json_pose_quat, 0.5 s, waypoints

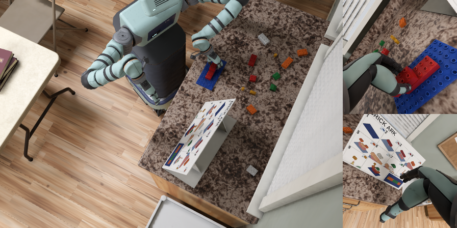R 476 -315 292, 0 0 -100, 100 0 0, 81, tips 13 -10 103, 18 89 104, 3 90 105. L 466 91 47, 0 1 -100, -92 -40 0, 26, tips 13 -19 104, 17 -58 105, 4 -58 105. Base. Camera 1076 -580 1870, -28 17 -95, 62 78 -5
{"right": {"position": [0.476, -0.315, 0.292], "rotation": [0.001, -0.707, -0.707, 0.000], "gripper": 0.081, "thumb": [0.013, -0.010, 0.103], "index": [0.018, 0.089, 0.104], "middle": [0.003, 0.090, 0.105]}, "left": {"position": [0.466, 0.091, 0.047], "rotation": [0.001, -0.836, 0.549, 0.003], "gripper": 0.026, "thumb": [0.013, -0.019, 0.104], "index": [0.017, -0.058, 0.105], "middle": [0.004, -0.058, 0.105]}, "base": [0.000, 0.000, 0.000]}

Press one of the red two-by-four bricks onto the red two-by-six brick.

{"right": {"rotation": [0.002, -0.707, -0.707, 0.000]}, "left": {"position": [0.466, 0.092, 0.039], "rotation": [0.001, -0.836, 0.549, 0.004], "gripper": 0.011, "thumb": [0.017, -0.047, 0.093], "index": [0.016, -0.041, 0.099], "middle": [0.004, -0.048, 0.101]}}
